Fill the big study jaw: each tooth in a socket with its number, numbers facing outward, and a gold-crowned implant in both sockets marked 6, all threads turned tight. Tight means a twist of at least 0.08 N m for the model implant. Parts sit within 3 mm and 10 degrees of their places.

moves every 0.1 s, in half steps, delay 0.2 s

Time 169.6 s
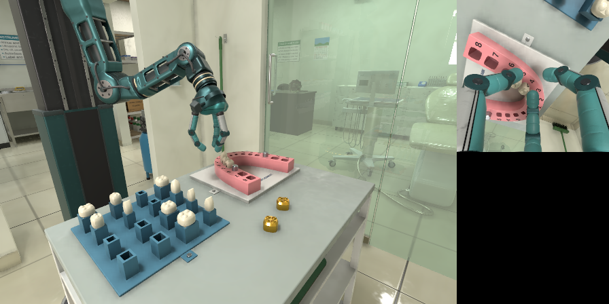C519 R485547405501600500435500576032t500476653i521512653m479512652e414508438

R467504394498526501500
R469512399498526501500
R477528422498520501500
R485546448498512501500
R493550475497506500500
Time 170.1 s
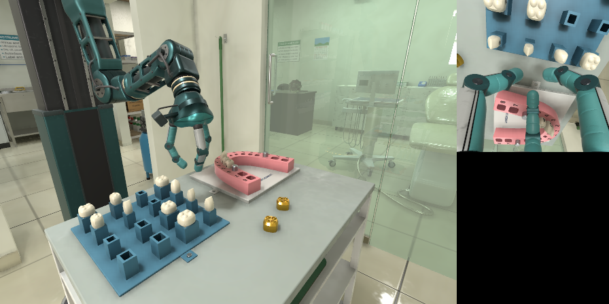C519 R477550378500600501455499589032t500476653i521512653m479512652e416507430

R498548494
R500542503
R501534502
R500526500
R500520500
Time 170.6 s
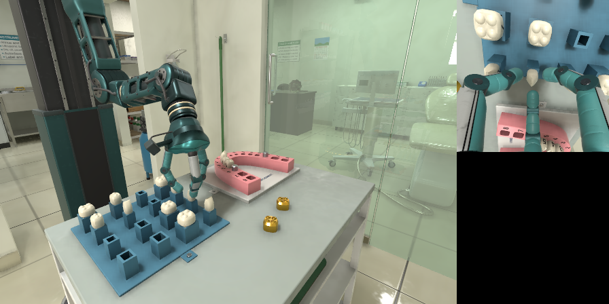C519 R476562375500600500457500590032t500476653i521512653m479512652e416507429

R500512500
hold
hold
Rt500503500i497498500m502499500
Rt500506500i495497500m504498500
hold
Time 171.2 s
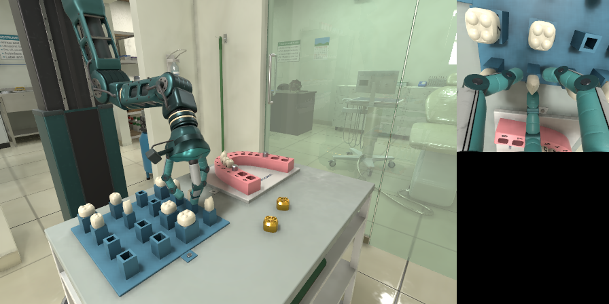C519 R476565374500600500457500590029t500477653i520511653m480511652e415507429

Rt500506500i495497500m504498500
Rt500505500i495497500m504498500
Rt500505500i495497500m504498500
Rt500506500i495497500m504498500
Rt500503499i496498498m503498499
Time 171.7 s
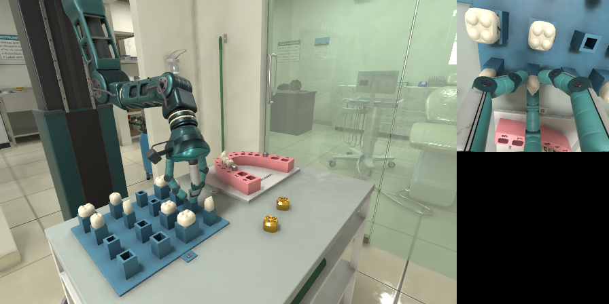C519 R476565374500600500457500590016t500485653i514508653m485509653e415507430

Rt500507496i490494494m509495495
Rt500512493i484491490m515491491
R500498500t500513493i483490489m516491490
R500484500
R500468500
